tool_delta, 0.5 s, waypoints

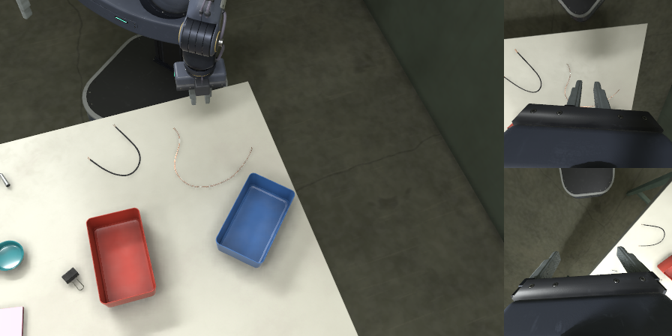R -464 939 858, 0 100 0, 85 0 -52, 110. L -29 1082 720, 1 100 1, 99 -1 17, 22. Camera 1221, 8 89 44, 100 -9 0

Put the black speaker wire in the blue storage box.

R500500500500500500500 L492341565500500431500
